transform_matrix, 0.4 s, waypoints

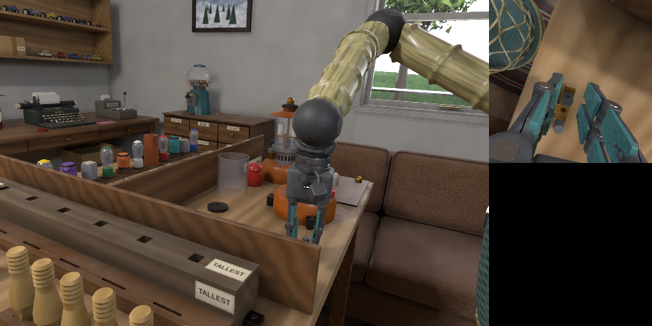R 462 187 50, 1 -1 -100, 91 41 1, 30. Camera 170 702 358, 64 -72 -27, -73 -68 5
matrix: -0.409 0.912 0.008 0.462 0.912 0.409 -0.005 0.187 -0.008 0.005 -1.000 0.050; gripper: 0.030

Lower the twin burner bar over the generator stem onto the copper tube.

matrix: -0.408 0.913 0.009 0.462 0.913 0.408 -0.004 0.187 -0.007 0.007 -1.000 0.013
